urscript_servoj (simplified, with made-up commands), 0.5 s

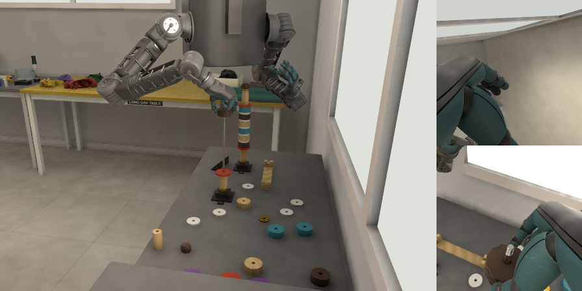R joints 14 47 -26 132 82 -79 -5, 313 -104 356, -36 16 -92, 40 92 0, 31, tips 15 14 124, 15 77 125, 7 45 63, -10 43 56. L joints -52 5 6 134 149 -71 -20, 207 153 492, -18 -76 63, -96 -2 -29, 96, tips 15 12 123, 21 -106 124, 4 -106 125, -13 -107 122. Torso joints 497. Base. Camera 1545 -536 695, -89 30 -34, 31 95 1
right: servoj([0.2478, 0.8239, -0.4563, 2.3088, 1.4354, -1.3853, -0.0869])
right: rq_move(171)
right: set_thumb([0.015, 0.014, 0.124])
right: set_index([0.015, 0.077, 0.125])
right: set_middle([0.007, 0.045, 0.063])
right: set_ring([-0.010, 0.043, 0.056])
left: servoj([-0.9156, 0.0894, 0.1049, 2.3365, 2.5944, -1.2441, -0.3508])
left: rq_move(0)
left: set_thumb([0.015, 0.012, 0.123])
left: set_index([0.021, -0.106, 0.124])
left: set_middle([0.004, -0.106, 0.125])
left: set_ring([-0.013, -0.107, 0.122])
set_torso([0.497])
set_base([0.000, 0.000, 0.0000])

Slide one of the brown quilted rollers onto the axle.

right: servoj([0.1082, 0.7956, -0.5464, 2.1576, 1.3079, -1.2422, -0.2858])
right: rq_move(212)
right: set_thumb([0.016, 0.027, 0.122])
right: set_index([0.016, 0.065, 0.124])
set_base([0.000, 0.000, 0.0006])
